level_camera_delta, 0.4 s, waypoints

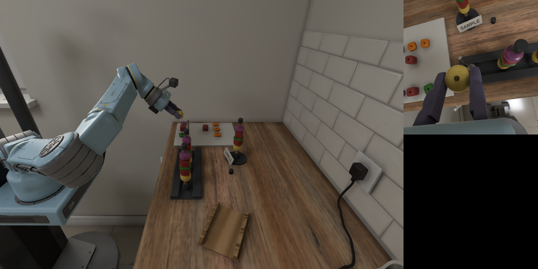R -86 299 658, 74 67 0, 0 0 -100, 31. Camera 503, 0 50 87, 100 -1 0

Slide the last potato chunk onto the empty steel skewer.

R534506500500500500495
